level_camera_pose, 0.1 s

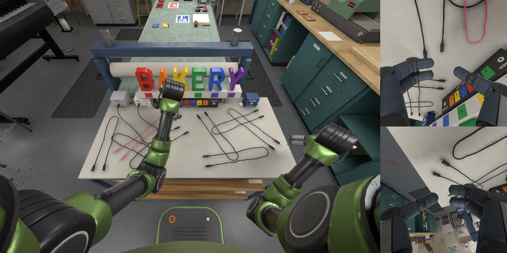R 480 585 319, -12 87 48, -98 -19 10, 17, tips 0 -17 129, 12 17 131, -12 16 130. L -87 590 489, 5 100 3, -47 0 88, 31, tips 0 25 130, 12 -24 131, -12 -24 131. Base. Head 0 55. Camera 720, 0 82 57, 100 0 0
R620646330488587548402481510017t500500500i500500500m500500500 L478647372505600503453500588031t500500500i500500500m500500500 B500500500 E500500

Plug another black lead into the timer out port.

Rt500500499 L479649372505600503453500588032
